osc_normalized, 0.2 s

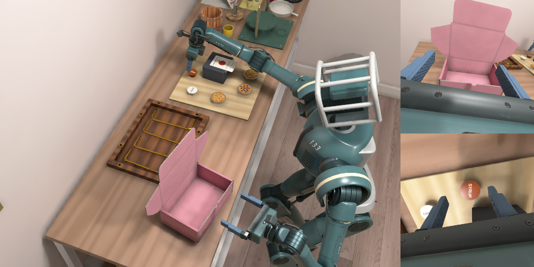R 544 -565 90, 16 -6 -98, -33 -94 0, 72. L 423 295 229, 80 -59 -7, -60 -80 -5, 110. Base. Camera 559 966 1436, -2 -63 -77, -100 3 0

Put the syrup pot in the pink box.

[-0.001, 0.000, -0.006, 0.000, 0.000, 0.000, -0.31, 0.000, 0.000, 0.000, 0.000, 0.000, 0.000, -1.00, 0.000, 0.000, 0.000]
